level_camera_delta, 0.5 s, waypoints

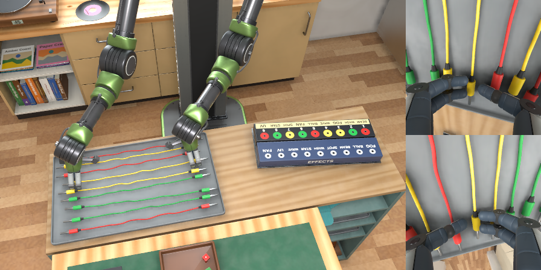R -458 1259 710, -13 97 -22, 21 -19 -96, 17, tips 0 -18 129, 12 16 130, -12 16 130. L -35 1257 801, 16 98 -15, -20 18 96, 15, tips 0 16 128, 12 -16 130, -12 -16 130. Base. Camera 1269, 0 81 59, 100 0 0

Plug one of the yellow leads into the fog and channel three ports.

R500505502515500503500t500500500i500500500m500500500 L500507501515500503504t500504502i500500500m500500500 B500499500
